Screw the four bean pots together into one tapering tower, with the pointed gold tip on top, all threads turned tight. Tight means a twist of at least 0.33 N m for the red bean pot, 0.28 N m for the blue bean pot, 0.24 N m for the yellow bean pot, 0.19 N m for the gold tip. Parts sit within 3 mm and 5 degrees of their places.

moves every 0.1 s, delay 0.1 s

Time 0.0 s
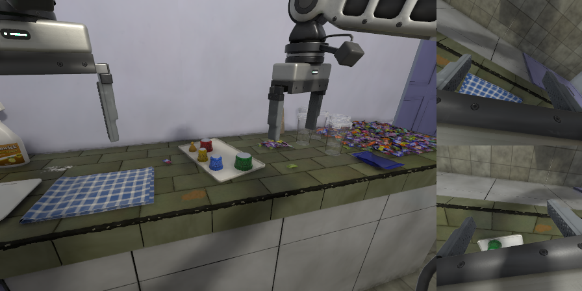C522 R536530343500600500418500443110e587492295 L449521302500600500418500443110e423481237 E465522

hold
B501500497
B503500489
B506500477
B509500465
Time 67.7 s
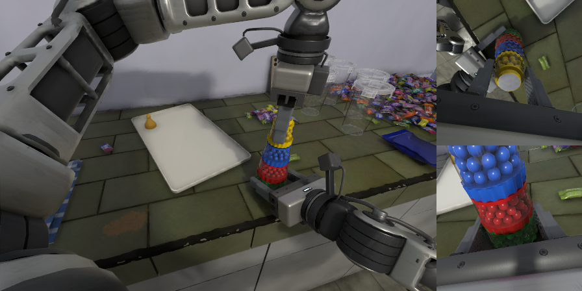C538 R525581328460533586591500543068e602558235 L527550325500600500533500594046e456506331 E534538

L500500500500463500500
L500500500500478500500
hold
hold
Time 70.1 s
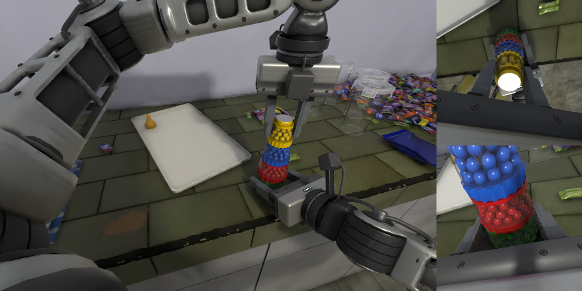C538 R525581328460533586591500542068e602557235 L527550325500600500598500480040e457511333 E534538

L500500500500547500500e501504501
L500500500500542500500
L500500500500535500500
L500500500500527500500
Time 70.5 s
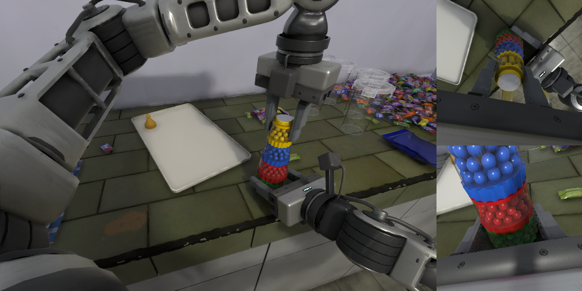C538 R525581328461533586591500542068e602558235 L527550325500600500565500424040e457513333 E534538

L500500499500520500500
L500500499500512500500
hold
hold
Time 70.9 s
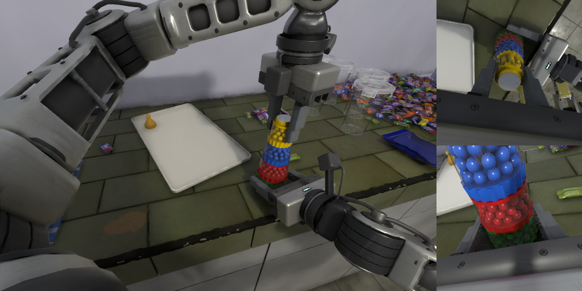C538 R526581329462532587592500540068e602558235 L527550325500600500547500412041e458514333 E534538

hold
L500500500
L500500500500502500514
hold
hold
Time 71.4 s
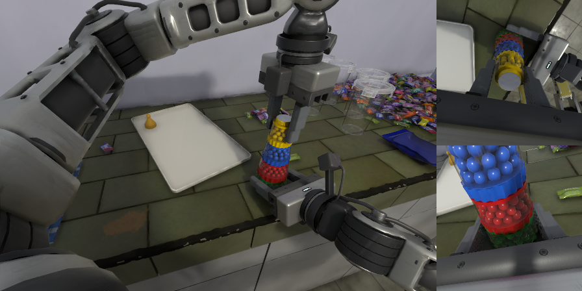C538 R525581328461532586591500542068e602558235 L527550325500600500547500412055e458514333 E534538

hold
hold
hold
L500493500
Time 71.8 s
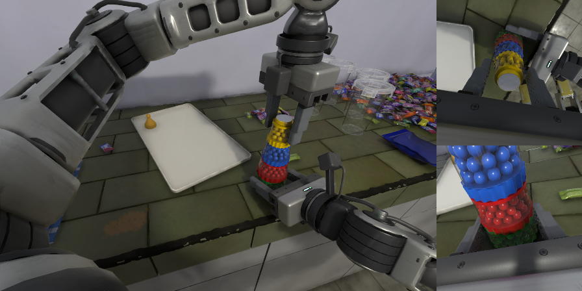C538 R525581328460533586590500543068e602557235 L527550325500600500545500411054e458514333 E534538

L500486500500498500500e499484496
L500478500500487500500e498474493
L498473501500474500495e497474492
L490473507500462500500e492478493
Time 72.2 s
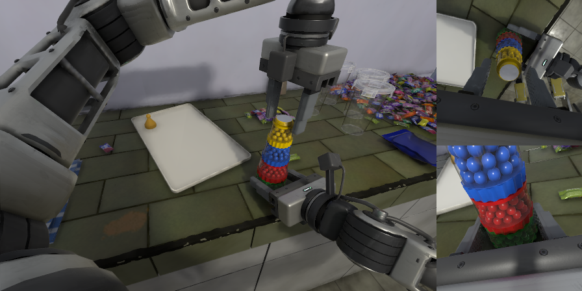C538 R525581328460533586591500542068e602558235 L527543325500600500557500418054e457508332 E534538

L482476513500454500500e483478492
L475484518500450500500e475482492
L471492521500449500500e472490494
L469498523500448500500e472498496
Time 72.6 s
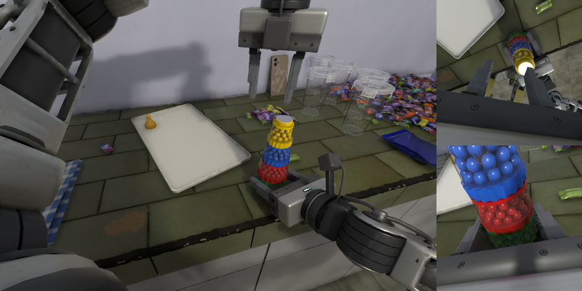C538 R525581328460533586591500542068e602558235 L518534331500600500596500473049e450499329 E534538

L469500523500449500500e473501497
L468500523500449501500e475501496
L468500523500449501500e476502495
L469501523500449500500e477504495
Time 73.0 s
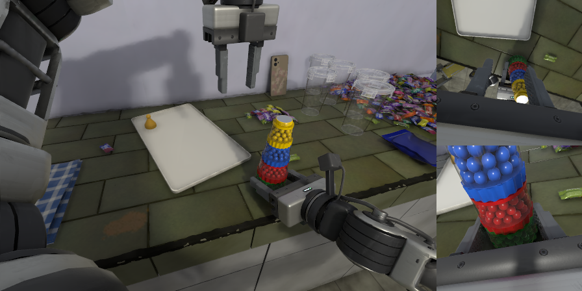C538 R525581328460533586591500543068e602558235 L505534342500600500588500548049e438499327 E534538

L469503523500449500500e478505496
L469505523500449500500e480505496
L470508522500449500500e480506495
L471511521500449500500e483507496
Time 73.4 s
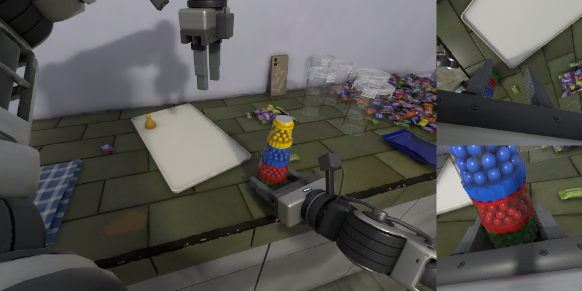C538 R525581328460533586591500543068e602558235 L491536352501600500529500596049e428501325 E534538

L471513522500449501500e484508496
L471515521500449500500e484509496
L472516521500449500500e485510496
L472517520500449500500e487510497
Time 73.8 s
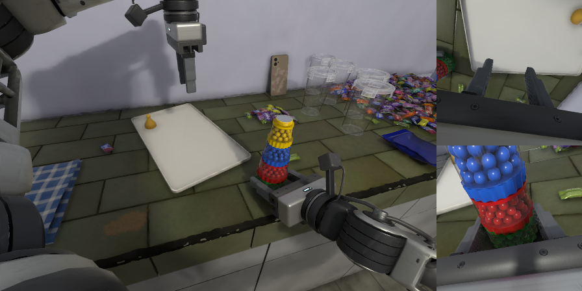C538 R525581328460533586590500543068e602557235 L479542361501600500455500589049e421505323 E534538

L473519520500449501500e488509497
L473519520500449500500
L473519520500449500500
L473520519500449500500
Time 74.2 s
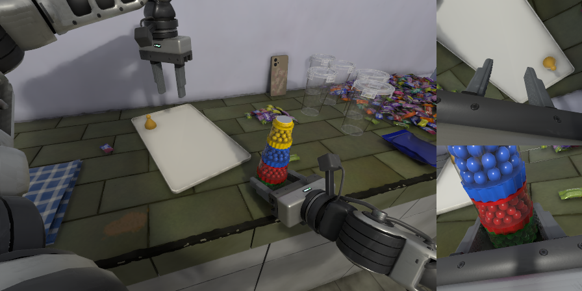C538 R525581328460533586590500543068e602558235 L467550370500600500405500532049e415509322 E534538

L474519519500449500500
L473519520500449500500
L473519520500449500500
L473519519500449501500e498504499
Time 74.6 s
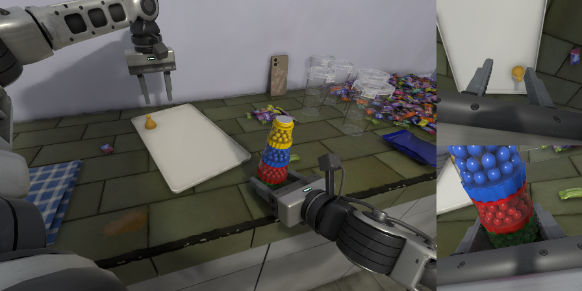C538 R525581328460533586590500543068e602558235 L455559379501600500410500457049e412514322 E534538

L475518518500449501500e500502500
L479515516501449500500e501503502
L482513513501451500500e501503502
L487510510500458500500
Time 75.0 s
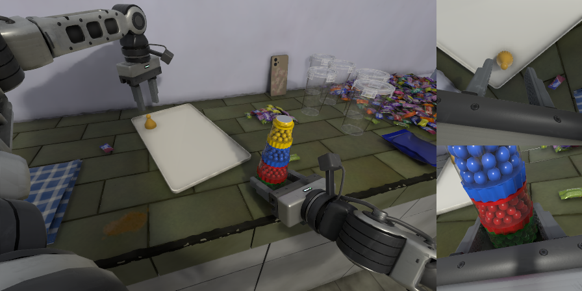C538 R525581328460533586590500543068e602558235 L445566386500600500465500406049e412515322 E534538

L491506507500467500500
L496503503500482500500
L499501501500494500500
hold
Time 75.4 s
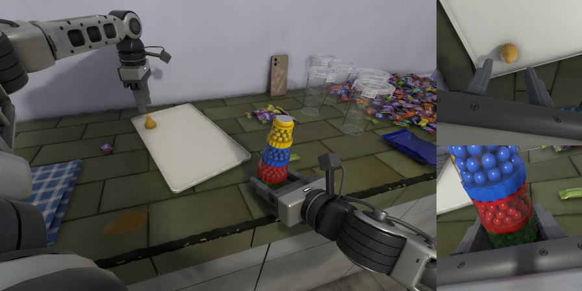C538 R525581328460533586591500543068e602558235 L442568389500600499504499400049e413516323 E534538

hold
L501506500
L501514500501500501500
L500522500
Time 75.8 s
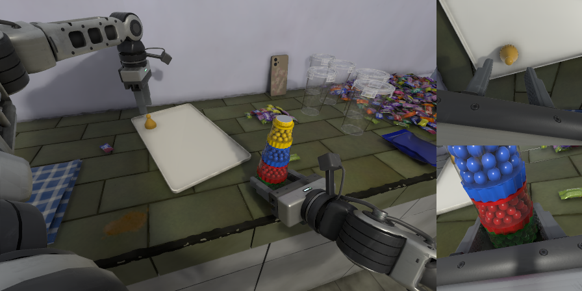C538 R525581328460533586591500543068e602558235 L442570389500600500504500400049e413517323 E534538

L500527500500500500495
L500526500
L500522500500500500497
L500516500
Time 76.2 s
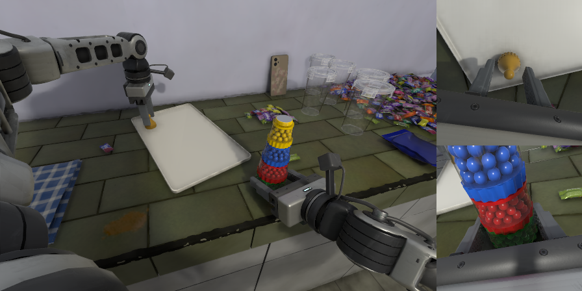C538 R525581328460533586590500543068e602558235 L442581389500600500504500400041e413520323 E534538

L500510500
L500504500
hold
L500500500
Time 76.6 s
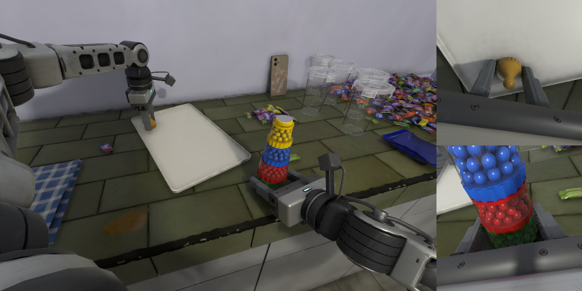C538 R525581328460533586590500543068e602558235 L442585389500600500504500400041e413521323 E534538

L500500500500500500495
hold
L500500500500500500495
hold
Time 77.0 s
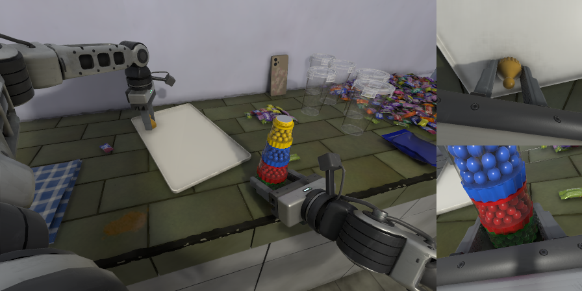C538 R525581328460533586590500543068e602558235 L442585389500600500504500400035e413521323 E534538

hold
hold
L500500500500500500495
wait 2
L500491500
L500481500
L504472497500501500500
L510468493500502500500
